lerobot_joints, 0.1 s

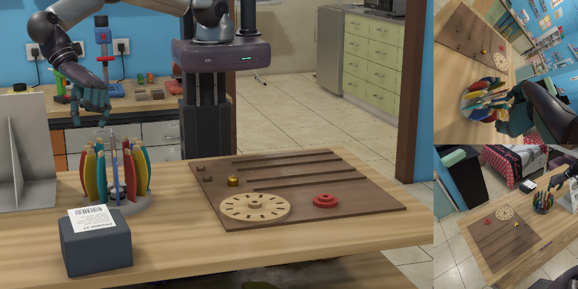R joints 65 75 54 44 -13 70 -108, 588 -398 196, 22 -12 -97, 48 87 0, 29, tips 15 16 124, 15 77 125, 6 44 74, -10 40 66, -21 39 60. Torso joints 830. Base. Camera 1966 -395 561, -93 20 -30, 21 98 -3
{"j1.pos": 65.2, "j2.pos": 75.3, "j3.pos": 54.2, "j4.pos": 43.9, "j5.pos": -12.9, "j6.pos": 69.7, "j7.pos": -107.7, "grip.pos": 30, "thumb_x.pos": 15.2, "thumb_y.pos": 16.5, "thumb_z.pos": 124.3, "index_x.pos": 14.8, "index_y.pos": 76.8, "index_z.pos": 125.4, "middle_x.pos": 6.4, "middle_y.pos": 43.7, "middle_z.pos": 73.9, "ring_x.pos": -10.0, "ring_y.pos": 40.1, "ring_z.pos": 66.1, "little_x.pos": -21.2, "little_y.pos": 38.9, "little_z.pos": 59.6, "t1.pos": 830.2, "forward.pos": 0.0, "left.pos": 0.0, "turn_left.pos": 0.0}

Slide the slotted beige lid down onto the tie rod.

{"j1.pos": 65.1, "j2.pos": 74.3, "j3.pos": 54.3, "j4.pos": 43.7, "j5.pos": -12.6, "j6.pos": 70.8, "j7.pos": -107.1, "grip.pos": 30, "thumb_x.pos": 15.3, "thumb_y.pos": 16.6, "thumb_z.pos": 124.4, "index_x.pos": 15.3, "index_y.pos": 76.2, "index_z.pos": 125.5, "middle_x.pos": 6.4, "middle_y.pos": 43.4, "middle_z.pos": 73.6, "ring_x.pos": -10.0, "ring_y.pos": 40.0, "ring_z.pos": 65.7, "little_x.pos": -21.0, "little_y.pos": 38.8, "little_z.pos": 59.7, "t1.pos": 830.0, "forward.pos": 0.0, "left.pos": 0.0, "turn_left.pos": 0.0}
